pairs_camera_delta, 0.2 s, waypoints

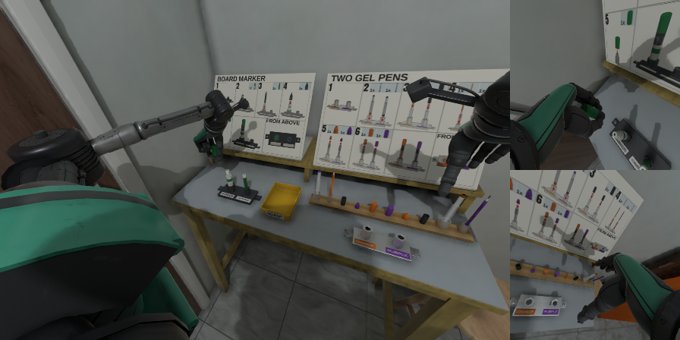R 382 7 381, 10 81 58, 71 -47 53, 96, tips 15 -12 123, 21 106 124, 4 106 125, -13 107 122, -28 104 102. L -135 -49 686, 11 81 58, 73 33 -60, 11, tips 14 -33 124, 25 -60 125, 5 -59 125, -10 -43 56, -22 -42 51. Base. Camera 494, -10 -81 -58

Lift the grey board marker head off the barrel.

R: position x=+0 y=+0 z=+0 rotation rx=+0.0 ry=+0.0 rz=+0.0 | L: position x=-28 y=+1 z=+28 rotation rx=+3.1 ry=+20.6 rz=+14.5 grip=-11 thumb thumb_x=+2 thumb_y=-19 thumb_z=-7 index index_x=-3 index_y=+12 index_z=-5 middle middle_x=+0 middle_y=+10 middle_z=-5 ring ring_x=+0 ring_y=+0 ring_z=+0 little little_x=+0 little_y=+0 little_z=+0 | base forward=+0 left=+0 turn_left=+0.0
